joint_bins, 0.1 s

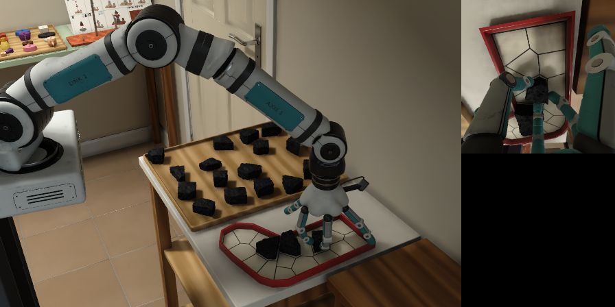R joints 21 55 74 0 51 119, 667 -236 37, 0 0 -100, -77 -64 0, 37, tips 0 -26 147, 106 -34 134, 16 22 147, -16 22 147, -106 -34 135. Torso joints 680. Base. Camera 217 -1089 849, 23 82 -52, 96 -29 -3

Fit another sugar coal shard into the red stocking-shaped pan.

128 128 128 128 128 128 55 128 128 128 128 128 128 129 129 128 127 129 128 129 129 129 128 128 128 128
